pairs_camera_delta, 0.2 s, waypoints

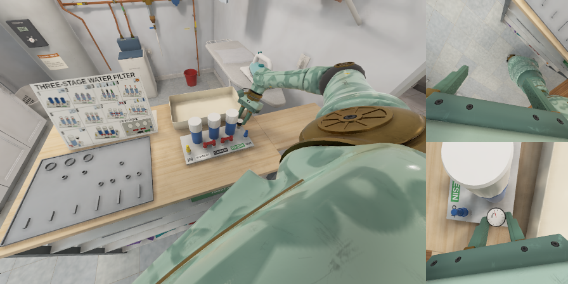R 145 -113 734, -34 75 57, -60 -64 48, 35. L -527 303 73, 0 61 79, 73 -54 42, 110. Base. Head -43 52. Camera 577, 0 -61 -79

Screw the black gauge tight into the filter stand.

R: position x=+0 y=+1 z=+0 rotation rx=-0.5 ry=+7.9 rz=+10.3 grip=-10 | L: position x=+0 y=+0 z=+0 | base forward=+0 left=+0 turn_left=+0.0 | head pan=+0.1 tilt=+0.0
